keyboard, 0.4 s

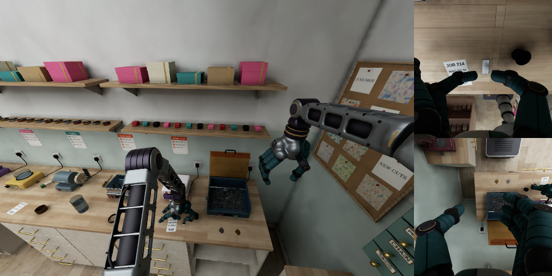R 367 518 503, 0 100 0, -100 0 9, 106, tips 0 -69 232, 37 66 234, 0 66 234, -37 66 234. L -188 1081 599, 0 100 -1, 100 0 -9, 33, tips 0 35 209, 37 -162 208, 0 -26 210, -37 -162 208. Camera 1117, 0 51 86, 100 0 0

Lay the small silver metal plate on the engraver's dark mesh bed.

R> r1 x1 L> a1 s1 x1 thumb 0 -1 0
